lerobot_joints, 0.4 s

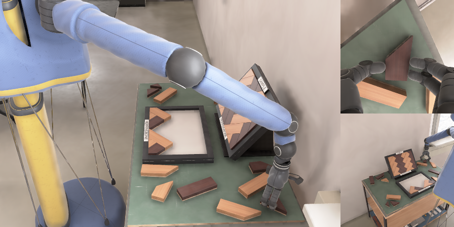R joints 83 59 -124 58 -52 17 -119, 733 -808 39, 0 1 -100, -82 -57 -1, 48, tips 0 -36 159, 15 34 160, -15 34 160. Torso joints 843. Base. Camera 19 -1576 1094, 28 78 -55, 94 -34 0
{"j1.pos": 82.9, "j2.pos": 59.3, "j3.pos": -124.3, "j4.pos": 58.2, "j5.pos": -52.1, "j6.pos": 16.7, "j7.pos": -119.1, "grip.pos": 31, "thumb_x.pos": 0.0, "thumb_y.pos": -35.8, "thumb_z.pos": 158.7, "index_x.pos": 15.2, "index_y.pos": 34.2, "index_z.pos": 160.1, "middle_x.pos": -15.2, "middle_y.pos": 34.3, "middle_z.pos": 160.2, "t1.pos": 843.0, "forward.pos": 0.0, "left.pos": 0.0, "turn_left.pos": 0.0}

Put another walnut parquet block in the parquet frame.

{"j1.pos": 82.5, "j2.pos": 59.1, "j3.pos": -124.2, "j4.pos": 58.0, "j5.pos": -51.7, "j6.pos": 16.6, "j7.pos": -119.1, "grip.pos": 31, "thumb_x.pos": 0.0, "thumb_y.pos": -35.9, "thumb_z.pos": 158.6, "index_x.pos": 15.2, "index_y.pos": 33.8, "index_z.pos": 160.1, "middle_x.pos": -15.2, "middle_y.pos": 33.9, "middle_z.pos": 160.2, "t1.pos": 843.0, "forward.pos": 0.0, "left.pos": 0.0, "turn_left.pos": 0.0}
